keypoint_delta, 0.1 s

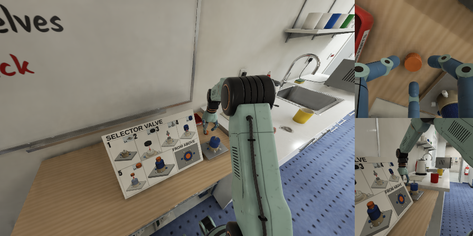R 204 564 581, 0 100 -1, 44 -1 -90, 50, tips 0 -33 147, 28 16 147, -28 16 147. Base. Camera 609, 0 63 78, 100 0 0

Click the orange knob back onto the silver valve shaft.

R500505500498500504502500496t500500500i500500500m499500500 B500500500
